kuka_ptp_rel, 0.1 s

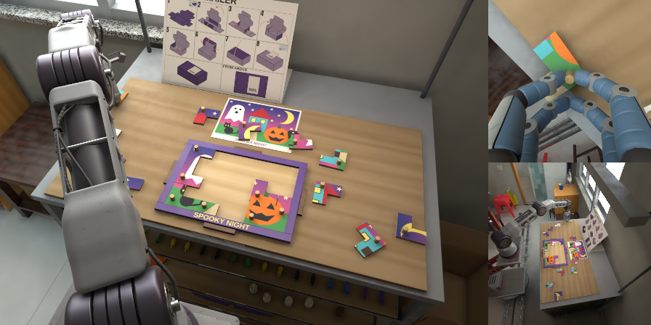R joints -35 70 40 0 69 161, 884 449 917, 1 0 -100, -59 -81 0, 7, tips 19 -11 146, 18 12 146, -18 6 144, -18 -6 144. Torso joints 480. Base. Camera 156 -192 1677, 60 17 -78, 26 -97 -1

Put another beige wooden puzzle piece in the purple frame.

PTP_REL {A1 0.00, A2 -0.26, A3 0.02, A4 0.00, A5 0.23, A6 0.00}
GRIP(0.0)
